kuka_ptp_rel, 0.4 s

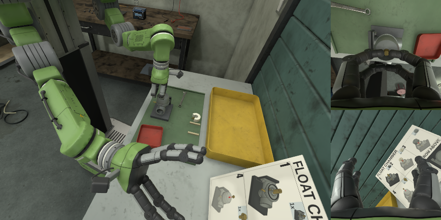R joints 25 -33 96 22 123 -31 37, 671 -357 293, 99 -1 11, 9 -59 -80, 126, tips 18 -74 147, 18 74 147, -18 74 147, -18 -74 147. L joints -26 -24 76 61 120 148 -108, 426 30 119, 0 0 -100, 27 -96 0, 8, tips 18 13 130, 18 -11 131, -18 -6 130, -18 6 130. Torso joints 729. Base. Camera 657 -460 591, -26 64 -72, 90 43 7

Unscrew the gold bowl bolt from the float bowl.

R: PTP_REL {A1 -0.02, A2 0.05, A3 -0.24, A4 0.32, A5 -0.24, A6 0.09, A7 0.21}
L: PTP_REL {A1 -0.75, A2 5.39, A3 -5.02, A4 0.48, A5 -1.95, A6 2.24, A7 46.99}
L: GRIP(0.0)
